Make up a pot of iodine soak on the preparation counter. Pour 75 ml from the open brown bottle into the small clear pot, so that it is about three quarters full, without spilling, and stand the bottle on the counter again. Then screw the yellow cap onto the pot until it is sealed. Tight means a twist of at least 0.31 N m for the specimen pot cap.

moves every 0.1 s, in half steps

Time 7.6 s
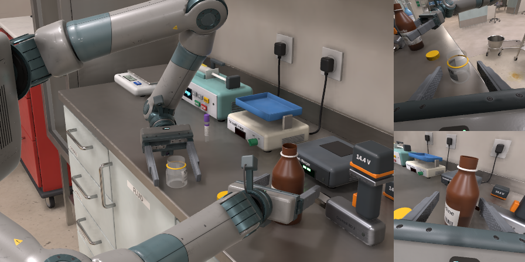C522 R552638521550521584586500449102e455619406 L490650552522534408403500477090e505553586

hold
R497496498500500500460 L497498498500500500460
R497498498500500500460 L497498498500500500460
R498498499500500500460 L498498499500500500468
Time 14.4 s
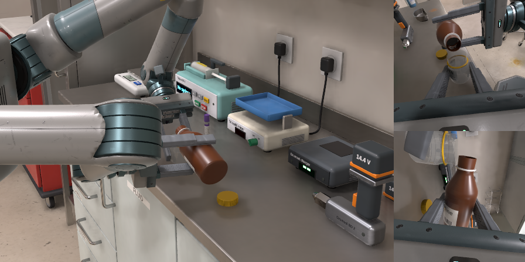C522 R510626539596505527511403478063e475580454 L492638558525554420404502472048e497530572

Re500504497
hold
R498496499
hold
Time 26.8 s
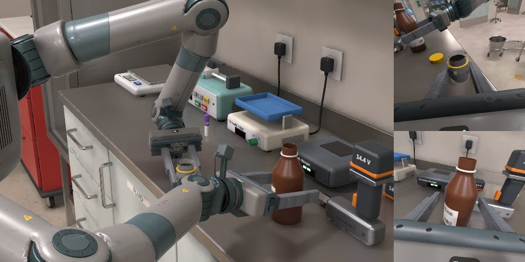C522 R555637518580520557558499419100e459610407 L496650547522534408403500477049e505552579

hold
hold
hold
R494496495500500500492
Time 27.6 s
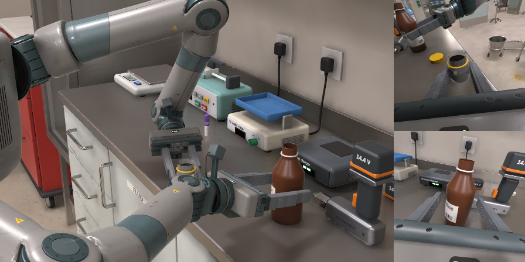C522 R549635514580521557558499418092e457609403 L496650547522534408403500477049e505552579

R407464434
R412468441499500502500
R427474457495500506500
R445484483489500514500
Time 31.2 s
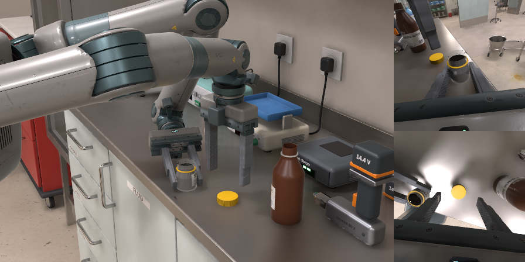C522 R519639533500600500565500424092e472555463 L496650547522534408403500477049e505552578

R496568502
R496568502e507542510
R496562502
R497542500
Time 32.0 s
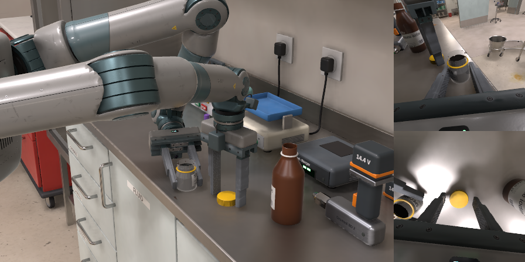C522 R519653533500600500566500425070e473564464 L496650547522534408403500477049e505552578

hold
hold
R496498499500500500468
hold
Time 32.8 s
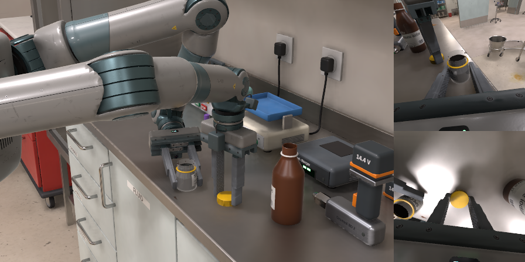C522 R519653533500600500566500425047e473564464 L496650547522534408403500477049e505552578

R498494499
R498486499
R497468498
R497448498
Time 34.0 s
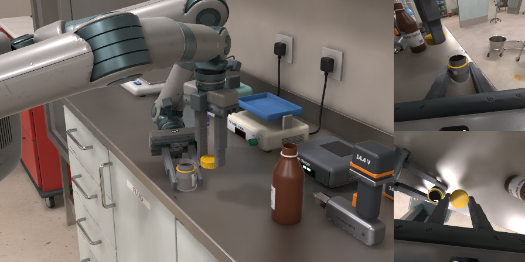C522 R508633542500600500566500425047e470550466 L496650547522534408403500477049e505552578

R410506562
R423506552
R448504536
R467502520
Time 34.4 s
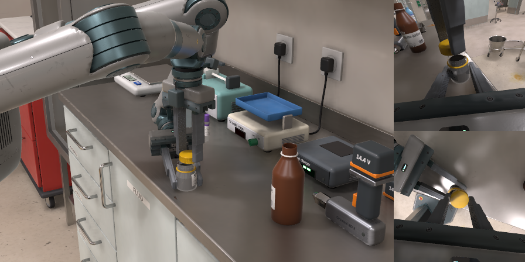C522 R497634550500600500566500425047e469548471 L496650547522534408403500477049e505552578

R483500510
hold
hold
hold
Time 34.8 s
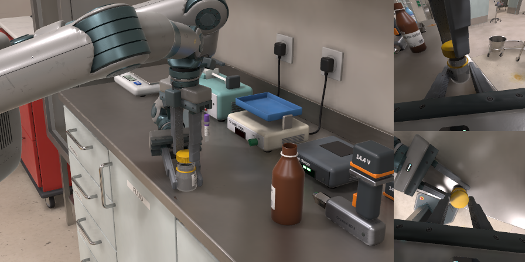C522 R496634551500600500566500425047e468548472 L496650547522534408403500477049e505552578

hold
R497500498
R494504498
R494508498
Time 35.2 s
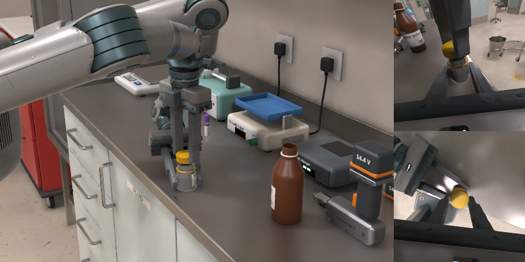C522 R495635551500600500566500425047e469548472 L496650547522534408403500477049e505552578

R494510498
R497510498
R497510498
R497510498
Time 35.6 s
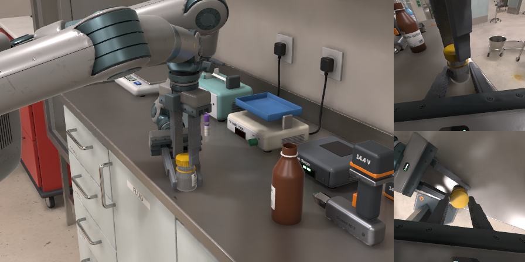C522 R495636551500600500566500425047e469549472 L496650547522534408403500477049e505552578

R496510499
R496510499e500502507
R497510500e500504507
R497510498
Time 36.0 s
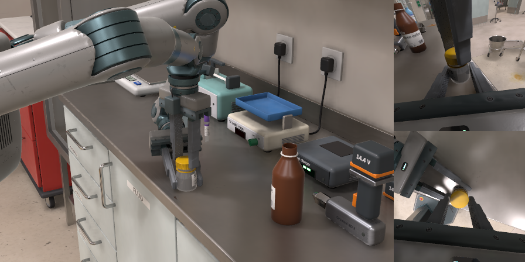C522 R495638551500600500566500425047e469550472 L496650547522534408403500477049e505552578

R497510498
R497498498
hold
hold
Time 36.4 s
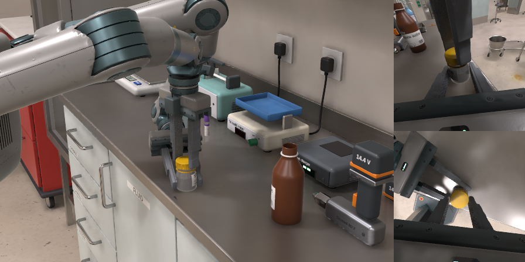C522 R495638551500600500566500425047e469550472 L496650547522534408403500477049e505552578

hold
hold
hold
R497498498498508499500
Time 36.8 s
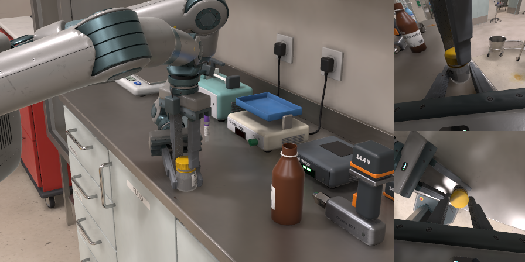C522 R495638551500600500566500425047e469550472 L496650547522534408403500477049e505552578

R498500499498534499500
R498502499498564499500
R498502499500588500500
R497502498498598499500
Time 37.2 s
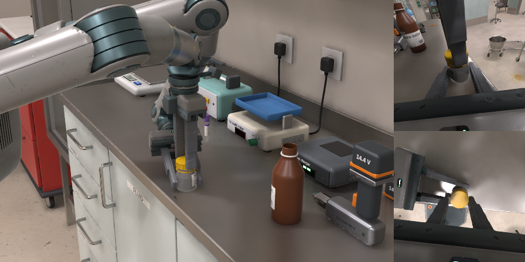C522 R495639551500600500537500407047e468549473 L496650547522534408403500477049e505552578

R497502498498602499500
R497502498498604499500
R497502498498604499500
R497502498498604499500
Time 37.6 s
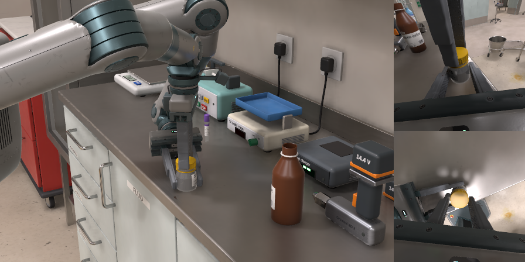C522 R495639551500600500489500401047e467546474 L496650547522534408403500477049e505552578

R497502498498604499500e490480517
R497504498498604499500
R497504498498604499500
R497502498498604499500
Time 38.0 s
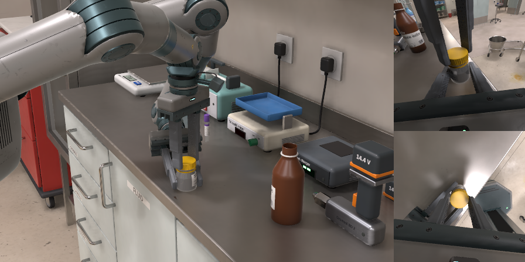C522 R495639551500600500432500427047e466543476 L496650547522534408403500477049e505552578

R497502498500604500500
R497502498500604500500e497498510
R497504498500604500500
R497504498499604502500e500506507
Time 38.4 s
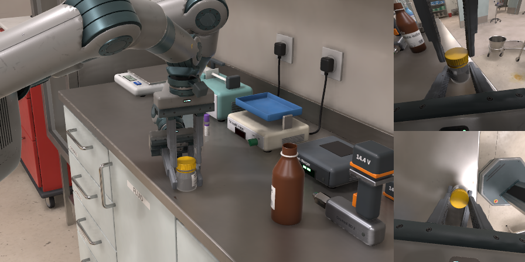C522 R495639551500600501403501476047e465540477 L496650547522534408403500477049e505552578

R498498499500500500500e502506501
hold
hold
R497498498
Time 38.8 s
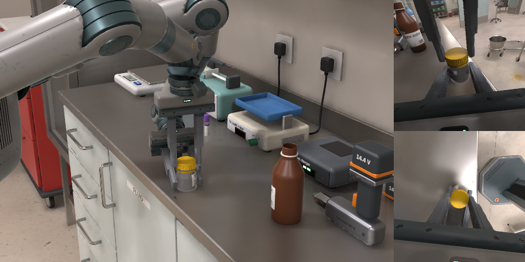C522 R495639551500600501404500471047e465540477 L496650547522534408403500477049e505552578

L497498498
hold
R497498498500508500500e504510501
R498500499500524500500e508518496
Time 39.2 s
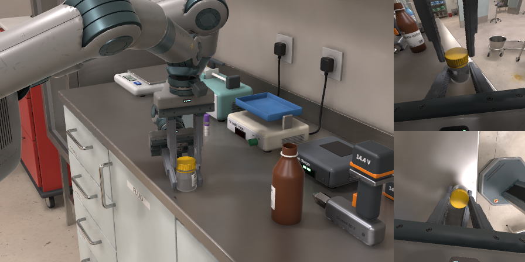C522 R495639551500600501404500471047e465540477 L496650547522534408403500477049e505552578

R498500499500552500500e514530488
R498500499500584500500e513528490
R498500499500608500500e512526491
R497498498500620500500
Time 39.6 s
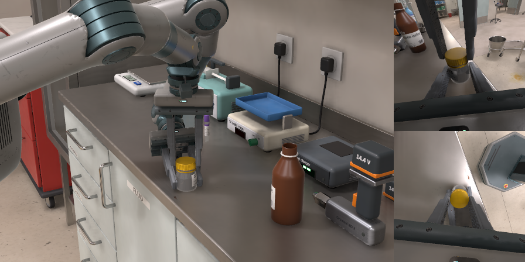C522 R495639551500600500401500515047e466543475 L496650547522534408403500477049e505552578

R496498499500626500500e504512498
R496498499500626500500
R496498499502626501500e505512496
R497498500502626501500
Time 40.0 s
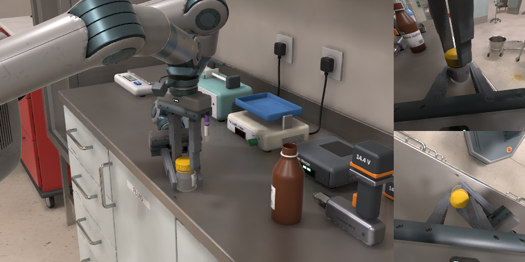C522 R495639551501600500433500575047e466544475 L496650547522534408403500477049e505552578

R497498500502626501500e503506500
R498498499502626501500e503508502 L498498499
R496498499502612501500
R496498499500590500500
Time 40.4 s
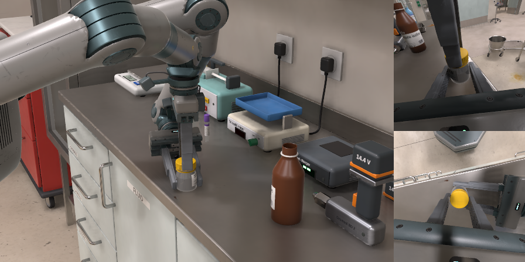C522 R495639551500600500493500600047e466544475 L496650547522534408403500477049e505552578

R496498499500566500500
R496498499500548500500
R496498499502538501500e508516493
R497498498502534501500
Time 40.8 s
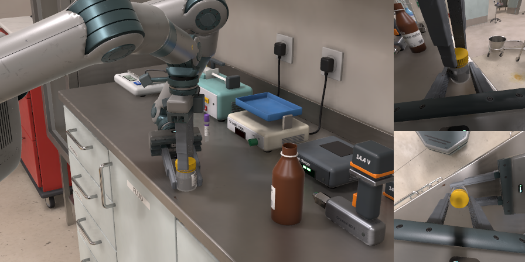C522 R495639551501600500521500598047e466543476 L496650547522534408403500477049e505552578

R497498498502532501500
R497498498500532500500
R497498500500532500500
R497498500500532500500
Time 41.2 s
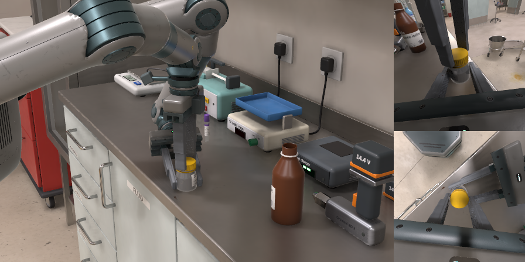C522 R495639551500600500536500593047e466543475 L496650547522534408403500477049e505552578

R497498500500532500500
R497498498502532501500e504508498
R497498498502532501500e509518492
R497498498502532501500e510522490
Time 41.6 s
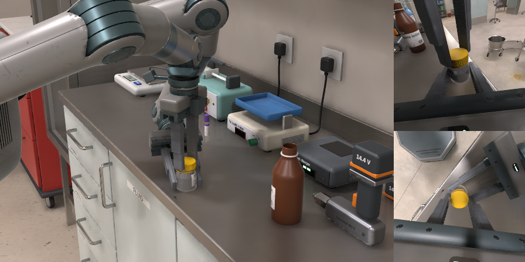C522 R495639551500600500551500586047e466543475 L496650547521534408403500478049e505552578

R497498498500528500500
R497498500500524500500
R497498500501518498500
R497498498500500500500 L498498499500500500500
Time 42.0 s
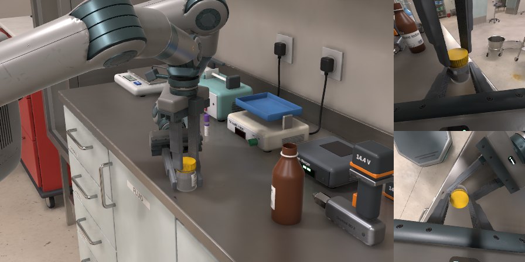C522 R495639551500600500562500579047e467545475 L496650547520534408402500478049e505552578

R497498498
hold
hold
hold
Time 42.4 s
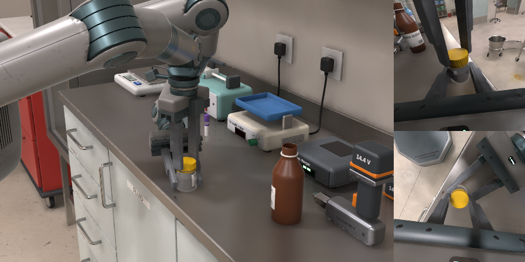C522 R495639551500600500561500579047e467545475 L496650547521534408403500477049e505552578

L496498499
R496498499500504500500
R496498499500510500500
R497498498500514500500
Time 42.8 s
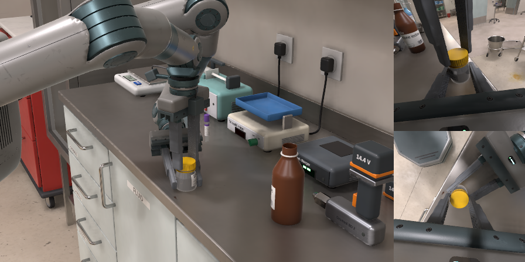C522 R495639551500600500562500578047e467545475 L496650547520534408402500479049e505552578

R498498499500518500500
R498498499500516500500
hold
R498498499500508500500 L498498499501494498500
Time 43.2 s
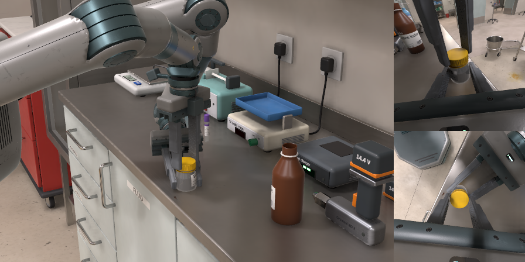C522 R495639551500600500567500574047e467545475 L496650547519534408402500480049e505552578

hold
hold
hold
R498498499501502498518 L498498499500498500531
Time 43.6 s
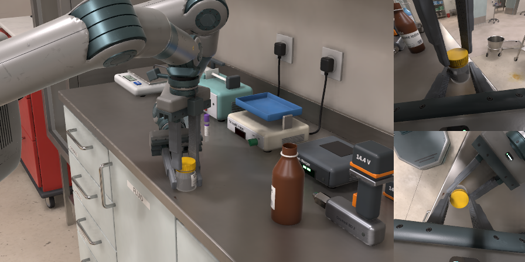C522 R495639551500600500567500574047e467544475 L496650547520534408402500479049e505552578

hold
hold
R497498498500502500500
hold
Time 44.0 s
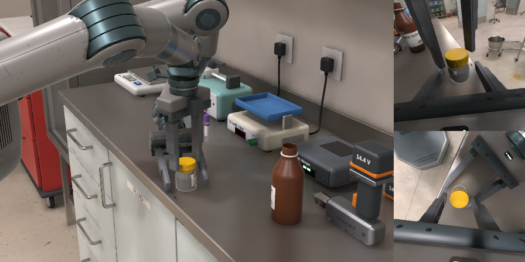C522 R495639551500600500568499573065e467544475 L496650547520534408402499478080e505552578

hold
hold
R497492498
R496486499
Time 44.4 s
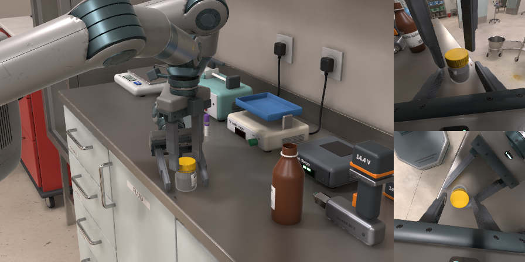C522 R495639551500600500568500573065e467544475 L496650547521534408402499478080e505552578

R496468499 L496496502
R497452498 L497494508
R496440489e489468492 L493488522
R491434478 L489480537
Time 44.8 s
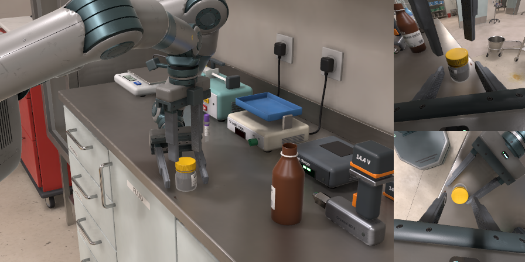C522 R495632550500600500568500573065e466541474 L496649549521534408402499478080e505552579

R488436463 L483472555
R482440451 L481468566
R481446446 L481468568
R483454447 L483472560
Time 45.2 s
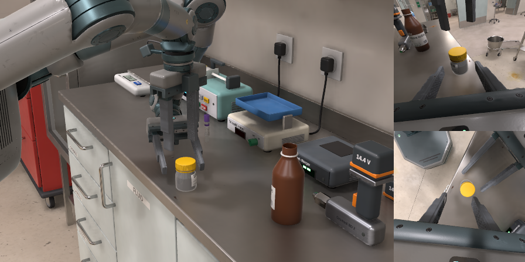C522 R493623543501600500568499573065e463534467 L493645559521534408403500478080e503549585

R486466459 L487478543
R491478473 L491486526
L495492514
R495494494
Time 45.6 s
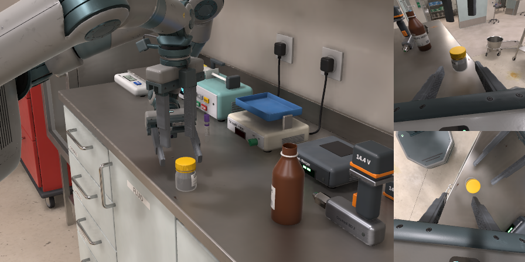C522 R491619539500600500568500573065e462531461 L492643564521534408402500478080e502547589

hold
hold
hold
hold
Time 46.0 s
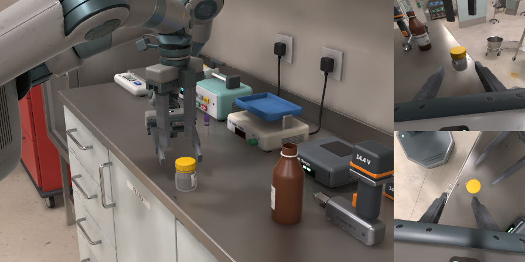C522 R491619539500600500568500573065e462531461 L492643564521534408402500478080e502547589

hold
hold
hold
hold
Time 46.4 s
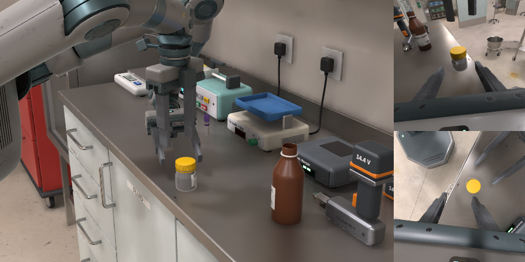C522 R491619539500600500568500573065e462531461 L492643564521534408402500478080e502547589

hold
hold
hold
hold
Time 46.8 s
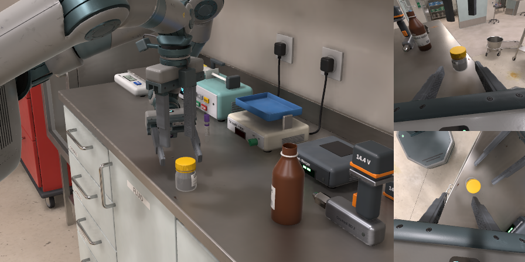C522 R491619539500600500568500573065e462531461 L492643564521534408402500478080e502547589

hold
hold
hold
hold
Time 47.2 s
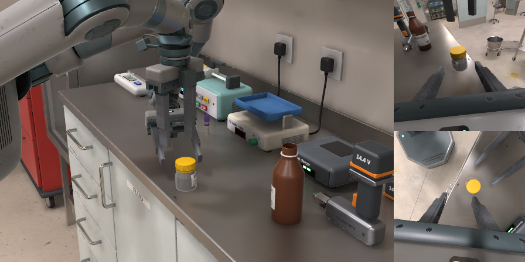C522 R491619539500600500568500573065e462531461 L492643564521534408402500478080e502547589

done
